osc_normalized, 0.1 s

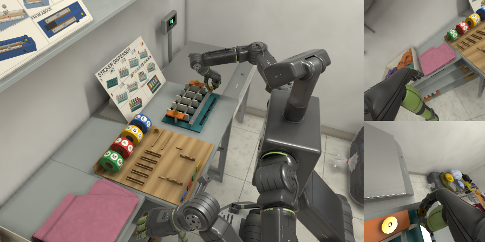R 394 -500 846, 0 0 -100, -76 -65 0, 17, tips 15 30 124, 24 63 125, 6 62 125, -10 42 56, -22 42 51. L 310 439 1019, -1 0 -100, -100 0 1, 96, tips 15 12 123, 21 -106 124, 4 -106 125, -13 -107 122, -28 -104 102. Base. Camera 147 783 1792, 23 -70 -68, -95 -31 0

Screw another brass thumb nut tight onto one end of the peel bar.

[0.000, 0.002, 0.001, 0.000, 0.000, 0.067, 0.60, -0.004, -0.020, 0.000, 0.000, 0.017, 0.000, 0.002, 0.017, -0.001, 0.002, -0.006, 0.002, 0.000, 0.000, 0.000, 0.000, 0.000, 0.000, 0.000, 0.000, 0.000, -1.00, 0.000, 0.000, 0.000, 0.000, 0.000, 0.000, 0.000, 0.000, 0.000, 0.000, 0.000, 0.000, 0.000, 0.000, 0.000, 0.000, 0.000, 0.000]
